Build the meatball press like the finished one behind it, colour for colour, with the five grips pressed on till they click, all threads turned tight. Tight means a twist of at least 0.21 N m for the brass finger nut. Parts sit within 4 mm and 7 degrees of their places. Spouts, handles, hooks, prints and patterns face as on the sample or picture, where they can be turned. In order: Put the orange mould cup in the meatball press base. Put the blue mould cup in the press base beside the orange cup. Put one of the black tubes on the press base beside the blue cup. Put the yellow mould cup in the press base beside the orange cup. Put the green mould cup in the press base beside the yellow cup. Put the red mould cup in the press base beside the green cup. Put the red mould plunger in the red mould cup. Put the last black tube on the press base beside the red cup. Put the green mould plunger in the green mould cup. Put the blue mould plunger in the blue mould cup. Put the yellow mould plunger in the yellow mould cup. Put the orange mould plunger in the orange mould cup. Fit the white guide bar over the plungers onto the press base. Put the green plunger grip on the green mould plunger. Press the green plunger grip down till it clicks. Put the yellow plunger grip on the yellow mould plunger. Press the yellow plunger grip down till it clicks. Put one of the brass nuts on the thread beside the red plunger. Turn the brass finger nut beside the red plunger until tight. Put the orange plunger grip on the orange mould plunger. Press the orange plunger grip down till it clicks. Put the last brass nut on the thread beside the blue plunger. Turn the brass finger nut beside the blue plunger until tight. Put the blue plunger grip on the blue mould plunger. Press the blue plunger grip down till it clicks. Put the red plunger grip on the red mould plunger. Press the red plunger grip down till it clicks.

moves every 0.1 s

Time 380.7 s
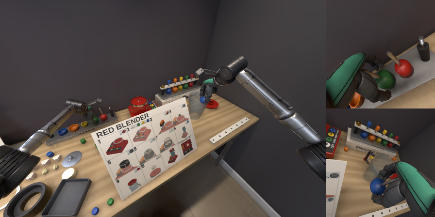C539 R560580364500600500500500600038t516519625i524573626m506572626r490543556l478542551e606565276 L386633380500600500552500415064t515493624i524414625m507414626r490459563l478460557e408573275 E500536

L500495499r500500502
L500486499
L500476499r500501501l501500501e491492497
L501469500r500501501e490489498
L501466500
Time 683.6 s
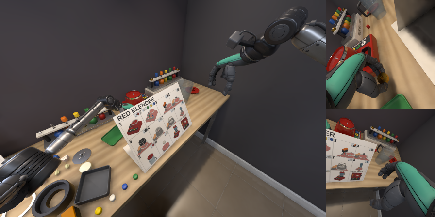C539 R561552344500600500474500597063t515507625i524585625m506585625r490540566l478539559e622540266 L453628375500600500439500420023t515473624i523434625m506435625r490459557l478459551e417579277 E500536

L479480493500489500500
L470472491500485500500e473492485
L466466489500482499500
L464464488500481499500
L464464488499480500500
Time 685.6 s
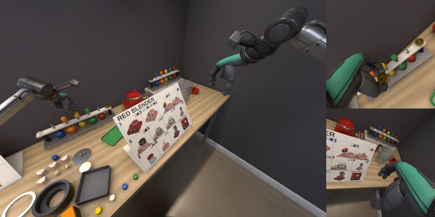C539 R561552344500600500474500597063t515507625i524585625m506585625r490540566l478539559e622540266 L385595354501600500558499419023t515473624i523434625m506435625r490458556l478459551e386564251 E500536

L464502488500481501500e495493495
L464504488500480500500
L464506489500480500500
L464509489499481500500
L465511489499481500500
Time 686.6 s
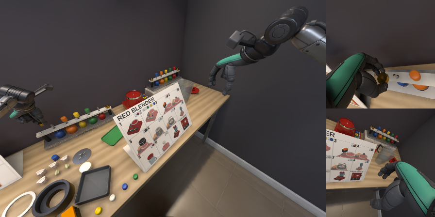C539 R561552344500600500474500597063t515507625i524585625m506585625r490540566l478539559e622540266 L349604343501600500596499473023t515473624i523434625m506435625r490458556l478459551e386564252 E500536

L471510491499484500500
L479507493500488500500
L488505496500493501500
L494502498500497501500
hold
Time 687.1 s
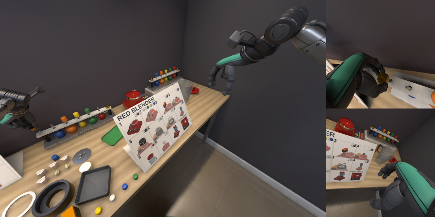C539 R561552344500600500474500597063t515507625i524585625m506585625r490540566l478539559e622540266 L339608340500600500600500491023t515473624i523434625m506435625r490458556l478459551e388565255 E500536

hold
L501499500
L501500500
L501505500
L501511500
L501514500
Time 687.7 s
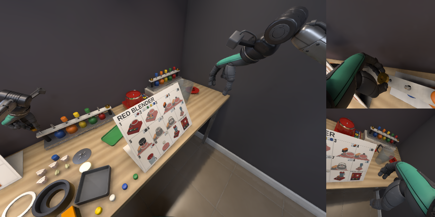C539 R561552344500600500474500597063t515507625i524585625m506585625r490540566l478539559e622540266 L339609340500600500600500491023t515473624i523434625m506435625r490458556l478459551e389565255 E500536

L501512500
L500507499
hold
hold
hold
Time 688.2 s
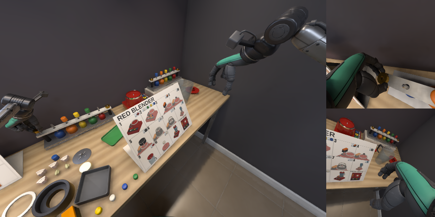C539 R561552344500600500474500597063t515507625i524585625m506585625r490540566l478539559e622540266 L339613340500600500600500491023t515473624i523434625m506435625r490458556l478459551e389566255 E500536

hold
L500500500
L500501500
L500503500
L500504500
L500505500
L500505500
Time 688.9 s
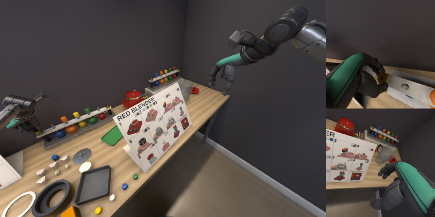C539 R561552344500600500474500597063t515507625i524585625m506585625r490540566l478539559e622540266 L339615340500600500600500491023t515473624i523434625m506435625r490458556l478459551e389567255 E500536

hold
hold
hold
L500502500
L500504500
L500505499
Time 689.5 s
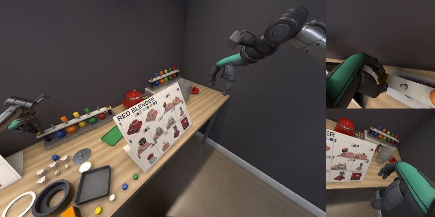C539 R561552344500600500474500597063t515507625i524585625m506585625r490540566l478539559e622540266 L339616340500600500600500491023t515473624i523434625m506435625r490458556l478459551e390567256 E500536

L500504499
hold
L500502499500499500500
hold
hold
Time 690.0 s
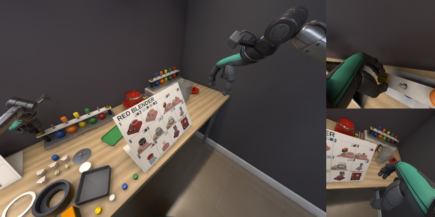C539 R561552344500600500474500597063t515507625i524585625m506585625r490540566l478539559e622540266 L339617340500600500600500491023t515473624i523434625m506435624r490458556l478459551e390568256 E500536

L500501500500507500500t502485496i500507498r500499500l500499500
L499500500499514500500t502484495i500508498
L499500499500522500500i499508498e488492480
L499500499500526500500
L499499499500528500500
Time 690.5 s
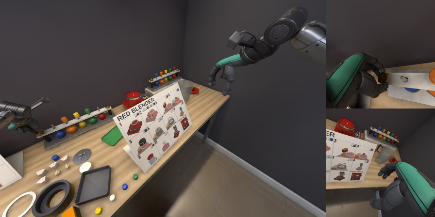C539 R561553344500600500474500597063t515507625i524585625m506585625r490540566l478539559e622540266 L339618340500600500592500462022t516472624i524434625m506436624r490457556l478458551e386566249 E500536

L499499500500528500500
L499499500501528500500
L499499500501528500500
L500499500500528500500
L500500500500529500500
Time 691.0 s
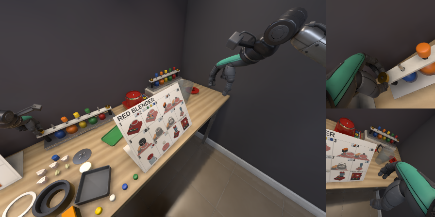C539 R561553344500600500474500597063t515507625i524585625m506585625r490540566l478539559e622540266 L339618340500600499565500424022t517472624i524434625m506435624r490457556l478458551e382562242 E500536

L500500500501530500500t499485496
L500500500501531500500
L500500500500534500500
L500501499500535500500
L500501499500530500500
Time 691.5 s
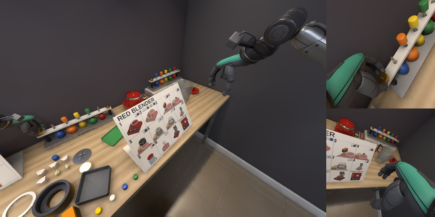C539 R561553344500600500474500597063t515507625i524585625m506585625r490540566l478539559e622540266 L339618340500600500520500402022t515472624i524434625m506435625r490457556l478458551e383563244 E500536

L500501500500522501500t500489497i499507498m500505498
L500501500500512501500t500496499i500502499m500502499
L500501499500503501500t500501500i500499500m500499500
L500500499500493500500t500501500i500498500
L499499499499485500500t500502500i500498500m500498500
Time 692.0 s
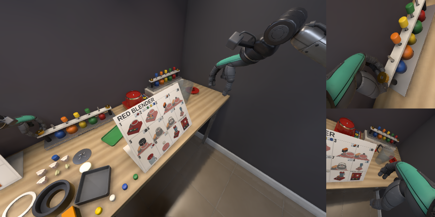C539 R561553344500600500474500597063t515507625i524585625m506585625r490540566l478539559e622540266 L339618340500600500504500400026t515473624i524432625m506433625r490457556l478458551e385563247 E500536

L500498500500473500500t500502500i500498500m500498500
L500497500500465500500t500504500i500496500m500495500r500501501l500501501
L501498500500463500500t500504500r500502504l500500503
L500498500500465500500l500501504
L501500501500468499500r500501507l501502506
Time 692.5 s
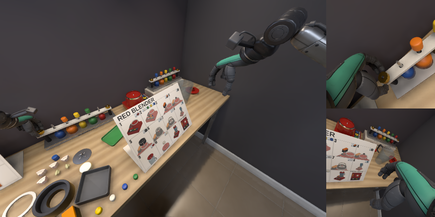C539 R561553344500600500474500597063t515507625i524585625m506585625r490540566l478539559e622540266 L339617340500600499559500419035t515478624i524428625m506428625r490459560l478459555e382560241 E500536

L500499501501469499500l501502504
L500500501501470500500r500500504
L500499500500470500500r500500502l500500501
L501500500500470500500l500500501
L501500500500469500500r500500501
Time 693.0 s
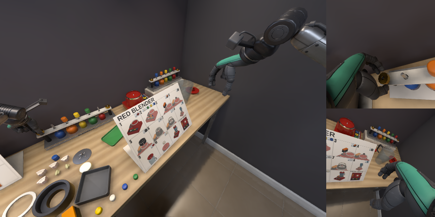C539 R561553344500600500474500597063t515507625i524585625m506585625r490540566l478539559e622540266 L339617340500600500591500459035t515478624i524428625m506428625r490460565l478460559e385564246 E500536

L500500500499468500500e512507526
L500500500499468500500l501501501
L500500500499468500500
L501501500500469500500
L501502500500474500500
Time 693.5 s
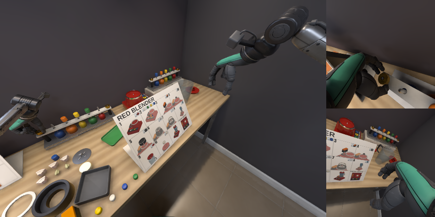C539 R561552344500600500474500597063t515507625i524585625m506585625r490540566l478539559e622540266 L339617340500600500599500512035t515478624i524428625m506428625r490460566l479461560e392567260 E500536

L501503500500480500500
L500502500499489500500
hold
hold
L500500499500500500500
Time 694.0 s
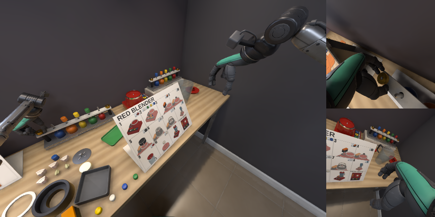C539 R561552344500600500474500597063t515507625i524585625m506585625r490540566l478539559e622540266 L339618340500600500597500525035t515478624i524428625m506428625r490460566l479461560e396566267 E500536

hold
L500499500
Lt500496500i500504500m500504500
hold
Li500504500m500504500
Lt500502500i500504500m500504500
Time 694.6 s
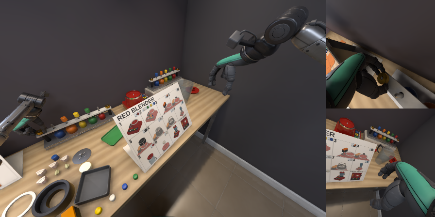C539 R561552344500600500474500597063t515507625i524585625m506585625r490540566l478539559e622540266 L339618340500600500597500526029t515476624i524432625m506432625r490460566l479461560e396566267 E500536

Lt500501500i499500500m500499500
Lt500495500i499501500m500501500r500500499l500500499
Lt501488498i499504499m500503499r500500497l500500498
Lt501483496i499507498m500507498l501500497
Lt502484496r500500497
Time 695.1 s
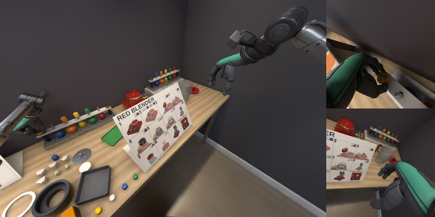C539 R561552344500600500474500597063t515507625i524585625m506585625r490540566l478539559e622540266 L339618340500600500597500525024t515473624i523435625m506435624r490460563l479461557e396566267 E500536

Lt502484496i499507498m500507498r500500497l501499497
L499499499501503500500r500500497
L500497500501509500500t502484496r500500497l500500498
L500497500500518500500r500499497l500500498
L499497500500525500500l500500498
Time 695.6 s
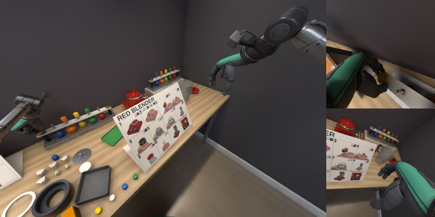C539 R561552344500600500474500597063t515507625i524585625m506585625r490540566l478539559e622540266 L339618340500600499600500509023t516473624i523435625m506436624r490459559l479460553e394567263 E500536

L499497500501529500500
L499497500501531500500m500505498r500499498l500499498
L500497500501531500500
L500497500501531500500
L500497501501530500500t500484495r499499499l500499499e487486477
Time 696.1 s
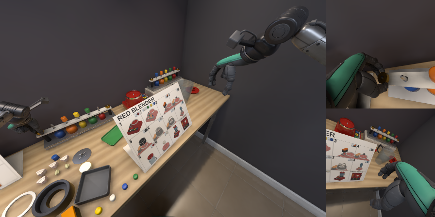C539 R561552344500600500474500597063t515507625i524585625m506585625r490540566l478539559e622540266 L339618340500600500591500459023t516473624i523434625m506436625r490458557l478459551e386565248 E500536

L500496501501529500500
L500497500501528500500
L500497500501528500500
L500497500500528501500
L500497501500528501500
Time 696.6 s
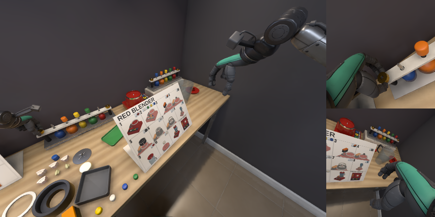C539 R561552344500600500474500597063t515507625i524585625m506585625r490540566l478539559e622540266 L339618340500600500561500421023t515473624i523434625m506436625r490458556l478459551e382560241 E500536

L500497500501530500500
L501497500501534500500
L501498500500536500500
L501498500500536500500
L501498500500531500500t500486496i500508498r500499500
